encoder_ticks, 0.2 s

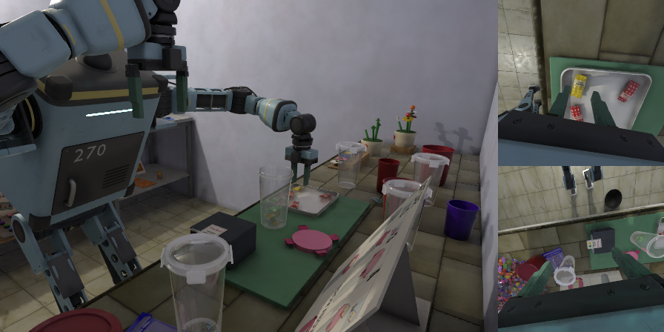R joints 133 23 -67 99 -69 116 -96, 423 -92 367, 0 0 -100, 0 100 0, 110. L joints 113 69 -97 86 89 -78 -85, 511 494 56, 2 0 -100, 98 -21 2, 40. Torso joints 404. Base. Camera 898 -572 450, -47 83 -29, 87 50 2
3559,2315,1288,3179,1263,3365,954,110,3333,2837,946,3026,3061,1159,1077,40,404,0,0,2048

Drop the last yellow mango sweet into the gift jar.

3559,2315,1288,3179,1262,3365,953,110,3334,2838,946,3026,3064,1150,1075,40,404,0,0,2048
